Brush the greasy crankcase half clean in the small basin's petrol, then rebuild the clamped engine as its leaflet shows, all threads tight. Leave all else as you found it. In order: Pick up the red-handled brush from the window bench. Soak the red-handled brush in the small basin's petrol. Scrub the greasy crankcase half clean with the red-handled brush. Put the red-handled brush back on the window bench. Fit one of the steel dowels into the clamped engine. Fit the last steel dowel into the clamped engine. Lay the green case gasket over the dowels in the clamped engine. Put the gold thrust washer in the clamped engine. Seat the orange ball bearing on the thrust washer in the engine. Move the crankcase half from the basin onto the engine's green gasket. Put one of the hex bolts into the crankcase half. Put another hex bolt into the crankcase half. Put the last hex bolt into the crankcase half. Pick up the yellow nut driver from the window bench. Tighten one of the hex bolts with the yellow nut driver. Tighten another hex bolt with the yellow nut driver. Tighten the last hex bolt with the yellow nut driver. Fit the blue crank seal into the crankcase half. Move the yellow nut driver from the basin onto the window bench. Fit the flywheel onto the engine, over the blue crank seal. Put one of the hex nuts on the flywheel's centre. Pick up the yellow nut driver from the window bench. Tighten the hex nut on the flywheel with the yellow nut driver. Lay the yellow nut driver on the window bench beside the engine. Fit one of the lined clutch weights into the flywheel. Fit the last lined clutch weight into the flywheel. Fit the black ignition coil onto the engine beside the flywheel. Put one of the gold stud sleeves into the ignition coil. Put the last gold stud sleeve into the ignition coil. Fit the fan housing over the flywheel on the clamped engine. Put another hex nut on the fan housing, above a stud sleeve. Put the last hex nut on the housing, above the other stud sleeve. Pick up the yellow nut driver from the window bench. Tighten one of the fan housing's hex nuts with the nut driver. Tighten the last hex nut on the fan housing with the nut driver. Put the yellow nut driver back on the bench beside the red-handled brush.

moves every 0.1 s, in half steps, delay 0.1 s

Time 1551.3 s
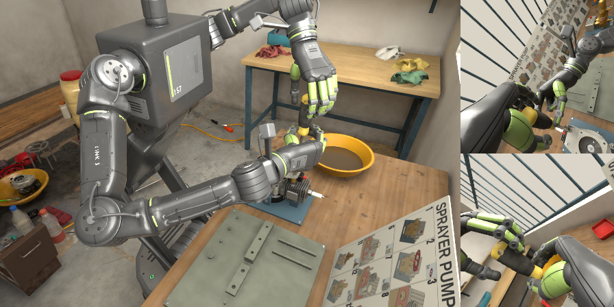C537 R544593400519501598598504481020t515529624i523564625m506565625r490543556l478542551e438611347 L542579402500600500465500594056t515489624i521418625m504418625r487417622l472415609e553531500

R498502502
R498504502
R500504504
hold
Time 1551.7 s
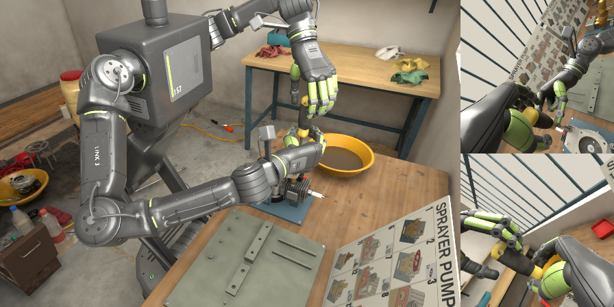C537 R544594400519501598598504481020t515529624i523564625m506565625r490543556l478542551e437611347 L542579402500600500465500594056t515489624i521418625m504418625r487417622l472415609e553531500

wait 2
R498498502 L500500504
R496500502 L500504504
R496502504 L500504502
R496502504 L500504502
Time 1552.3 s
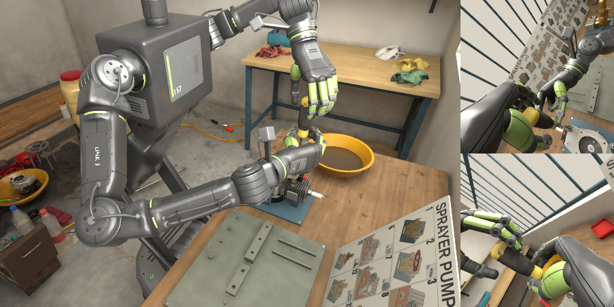C537 R544595400519501598598504481020t515529624i523564625m506565625r490543556l478542551e437612347 L542580402500600500465500594056t515489624i521418625m504418625r487417622l472415609e553531500

L500502502
R498500502 L500500502
R498500504
R498500504
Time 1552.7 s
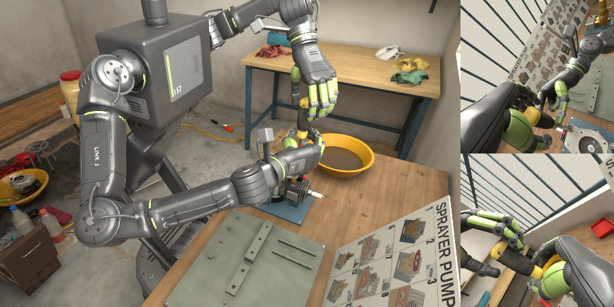C537 R544595400519501598598504481020t515529624i523564625m506565625r490543556l478542551e437612347 L542580402500600500465500594056t515489624i521418625m504418625r487417622l472415609e553532500

hold
Ri499486496
Lt500494500i500505500m500505500r500505500l500506500
L500500504
L502498504t500495500i500505500m500505500r500505500l500506500
Lt500496500i500505500m500504500r500505500l500506500
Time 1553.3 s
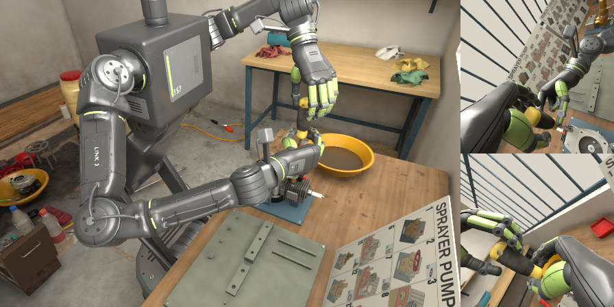C537 R544595400519501598598504481020t516529624i524564625m506565625r490543556l478542551e437612348 L542581402500600500465500594047t515484624i521422625m504422625r487421622l472420609e553532500

L500498502t500496500i500505500m500504500r500505500l500506500
Li500505500m500504500r500505500l500506500
Lt500496500i500505500m500504500r500505500l500506500
Lt500496500i500505500m500504500r500505500l500505500
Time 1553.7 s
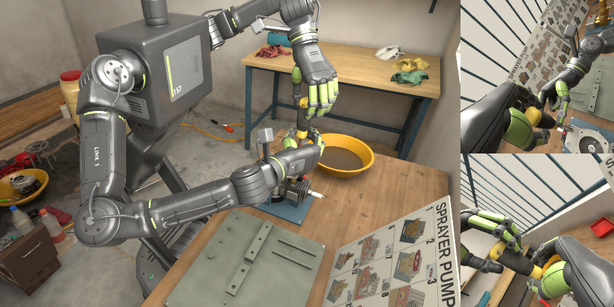C537 R544595400519501598598504481020t516529624i524564625m506565625r490543556l478542551e437612348 L542581402500600500465500594037t515480624i521428625m504428625r487428622l472428609e553532500

Lt500496500i500505500m500504500r500505500l500505500
Lt500496500i500499500m500504500r500505500l500505500
Lt500496500m500504500r500505500l500505500
Lt500501500i500501500m500499500l500502500
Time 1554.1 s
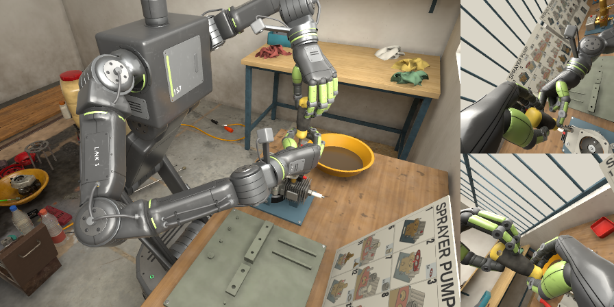C537 R544595400519501598598504481020t516529624i525564625m506565625r490543556l478542551e437612348 L542581402500600500465500594030t515476624i521430626m504431625r487434622l472435609e553532500

Lt500491498i499508499m500502499l500499500
Lt501480494i499513497m500506498
Lt502477493i499514496m500507498
Lt501483495i500511497m500506498
Lt501483495i499512497m501507498r500502500l500501500
Li499512497
Lr500501500
hold
L500496504
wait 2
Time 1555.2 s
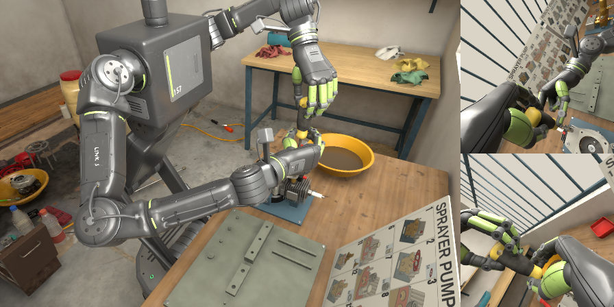C537 R544595400519501598598504481020t516529624i525564625m506565625r490543556l478542551e437612348 L542581402500600500465500594026t516473624i521432625m504431625r487438622l472436609e553532500

hold
Rt501514496i498492498m500493498
Rt501500500i500499500m500499500
Rt500498500i500502500m500502500
Rt500496500i500504500m500504500
Rt500490499i500510499m500510499r500499502l500499501
Rt499488500i500512500m500511500r500497503l501497503
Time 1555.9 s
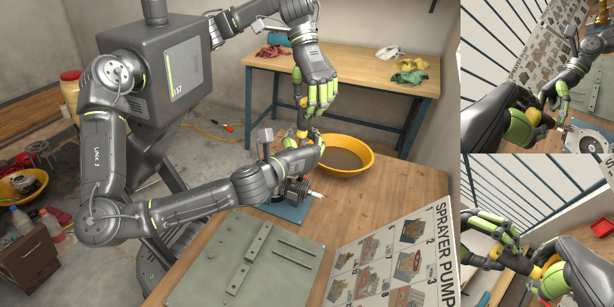C537 R544596400519501598598504481026t516526625i524567626m507568625r490543556l478542551e437612348 L543581402500600500465500594026t515473624i521433625m504431625r487438622l472436609e553532500

Rt499492500i500508500m500506500r500499505l500499504
Ri499503500r500499503l500499503
Rr500500502l500499505
Rr500500502
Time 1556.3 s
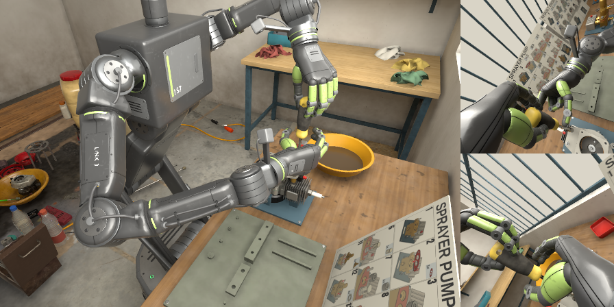C537 R544596400519501598598504481047t515516624i524578625m507578625r490541561l478540555e437612348 L543580402500600500465500594026t515473624i521433625m504431625r487438622l472436609e553532500

Rt500501500r500500502l501500504
Rr500500502l501500502
Rr500500502
Rr500500502
Rr500500502
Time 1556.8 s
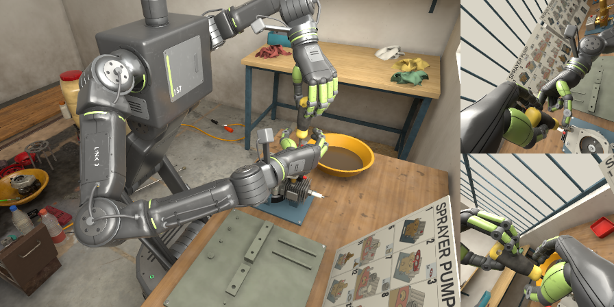C537 R544596400519501598598504481046t515516624i524578625m507577625r490541564l479539560e437612348 L543580402500600500465500594026t515473624i521433625m504431625r487438622l472436609e553532500

R495498489
R492498465
R484500444488496499500
R471502431466488497500
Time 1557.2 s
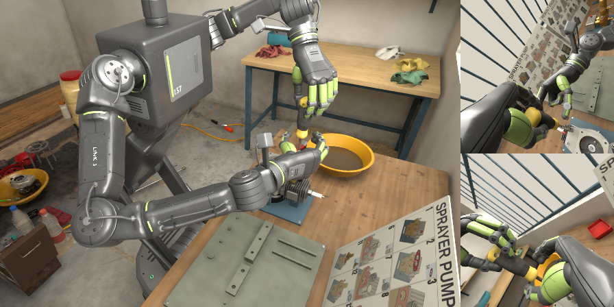C537 R542596395518502598598504482046t515516624i524578625m507577625r490541565l479539560e435612347 L543580402500600500465500594026t515473624i521433625m504431625r487438622l472436609e553532500

R464502436448482495500
R466506456439478492500
R468506475437476487500e505452474
R468508481437476484500e498458480
